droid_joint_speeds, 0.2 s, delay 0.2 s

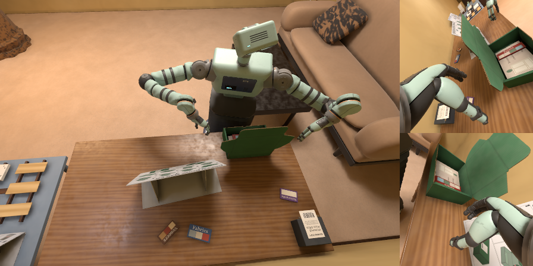R joints 55 81 -33 135 111 -70 18, 405 -169 910, 0 0 -100, 39 92 0, 54, tips 13 6 105, 18 72 105, 3 72 106. L joints 37 72 22 114 145 -125 33, 432 339 1036, 0 -1 -100, -63 78 -1, 81, tips 13 9 104, 18 -88 105, 4 -88 105. Torso joints 159. Base. Camera 977 -106 1769, -54 -7 -84, -15 99 2

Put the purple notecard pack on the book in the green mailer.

[-0.01, 0.00, 0.00, 0.00, -0.01, 0.01, 0.00, 0.33, 0.000, 0.000, 0.000, 0.000, 0.000, 0.000, 0.000, 0.000, 0.000, 0.25, -0.32, -0.15, -0.64, -0.69, -0.04, -0.22, 0.00, 0.000, 0.000, 0.000, 0.000, 0.000, 0.000, 0.000, 0.000, 0.000, 0.003, 0.000, 0.000, 0.00]
